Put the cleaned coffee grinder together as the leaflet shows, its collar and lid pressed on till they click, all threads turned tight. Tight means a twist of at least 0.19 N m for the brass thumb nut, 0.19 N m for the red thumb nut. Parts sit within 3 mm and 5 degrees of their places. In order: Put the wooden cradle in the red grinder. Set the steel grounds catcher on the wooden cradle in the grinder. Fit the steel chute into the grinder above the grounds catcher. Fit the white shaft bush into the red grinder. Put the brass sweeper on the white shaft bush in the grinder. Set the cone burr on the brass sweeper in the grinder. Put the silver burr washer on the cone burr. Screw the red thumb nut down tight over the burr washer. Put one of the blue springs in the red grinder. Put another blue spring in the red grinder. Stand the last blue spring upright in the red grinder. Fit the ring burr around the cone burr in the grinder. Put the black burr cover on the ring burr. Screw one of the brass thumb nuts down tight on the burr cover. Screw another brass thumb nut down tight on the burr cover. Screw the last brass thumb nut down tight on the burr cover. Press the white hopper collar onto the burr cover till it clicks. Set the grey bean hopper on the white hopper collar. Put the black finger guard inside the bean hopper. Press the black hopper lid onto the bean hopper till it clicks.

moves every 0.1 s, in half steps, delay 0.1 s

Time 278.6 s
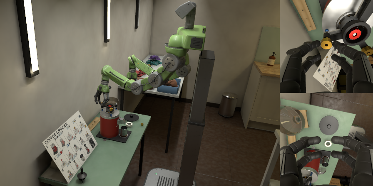C523 R492694736500600500600500496020t519482631i518518630m482518630r482482630e559653706 L437700663488596475590500457026t519521646i518479647m482479647r482521646e508648634

L507496496500444500500
L505498497502480500500t500495500i500506500m500505500r500496500
hold
L503498497500500500500t500501500m500505500r500496500
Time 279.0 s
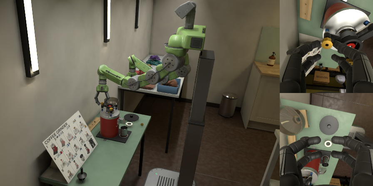C523 R492694736500600500600500496020t519482631i518518630m482518630r482482630e559653706 L439699662501596472600500503024t519520647i518480647m482480647r482520646e503643636

L502498498t500497499i500506498m500503499r500497499
Lt500490496i500515494m500511495r500489496
Lt500484494i500522490m500518492r500482492
Lt500483493i500524489m500518491r500482491
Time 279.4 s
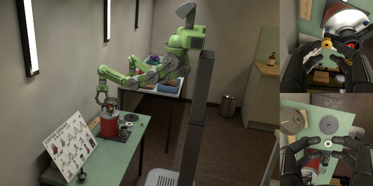C523 R492694736500600500600500496020t519482631i518518630m482518630r482482630e559653706 L439699662501596472600500503021t519519647i518482647m482486645r482514645e502642636

Lt500483493i500524489m500512494r500487494
Lt500485494i500521491m500507497r500493497
Lt500490497i500514495m500500501r500499501
Lt500492497i500512496m500498501r500501501
L500498500502526500500t500492498m500499501
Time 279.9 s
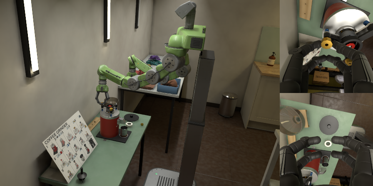C523 R492694736500600500600500496020t519482631i518518630m482518630r482482630e559653706 L439700662501596472600500503019t519518646i518483647m482494643r482507643e503642636

L494498499502574500500
L492498502500610502500t500490497i500513496m500502500r500499500
L493498504500624502500t500488495i500515494m500504498r500496498
L494500508500626500500t500488495i500518493m500505497r500495497
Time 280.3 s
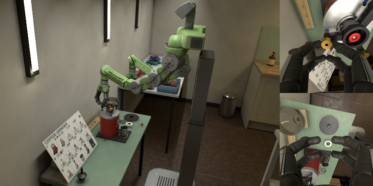C523 R492694736500600500600500496020t519482631i518518630m482518630r482482630e559653706 L436699663486596477586500449020t519517647i518482647m482493643r482508643e507648634

L494500510500624500500m500505497r500494497
L498498511500624500500t500488495i500521491m500506497
L500498510500624502500t500486494i500523490m500509496r500491496
L502498510500624502500i500524490
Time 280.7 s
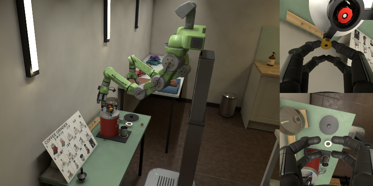C523 R492694736500600500600500496020t519482631i518518630m482518630r482482630e559653706 L435700666473596496514500401018t519516646i518482647m482494642r482507642e514655628

L504498509500624500500m500509496
L508498508502626500500
L512498508502626500500i500522490
L513498505500626500500
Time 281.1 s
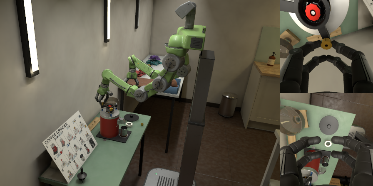C523 R492694736500600500600500496020t519482631i518518630m482518630r482482630e559653706 L436700669480596519431500427018t519517646i518483647m482495642r482506642e515657622

L515498501500624500500
L516498498500624500500
L516498496500624500500
L515498493500624498500e448452516
